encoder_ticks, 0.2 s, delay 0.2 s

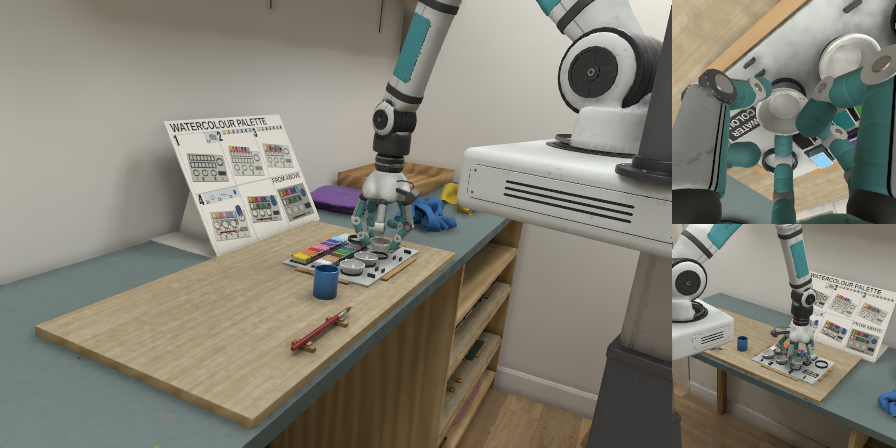R joints 11 39 121 1 20 -24, 480 -81 59, 0 0 -100, 98 21 0, 43, tips 0 -30 148, 26 -8 108, 17 24 146, -18 23 147, -26 -8 109. Torso joints 778. Base. Camera -186 875 406, 62 -74 -27, -75 -65 9
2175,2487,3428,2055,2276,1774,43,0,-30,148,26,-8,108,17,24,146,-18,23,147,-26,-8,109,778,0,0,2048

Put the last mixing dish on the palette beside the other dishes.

2166,2513,3403,2020,2298,1815,28,0,-19,144,25,-8,108,11,15,142,-12,16,143,-26,-8,108,779,0,0,2048
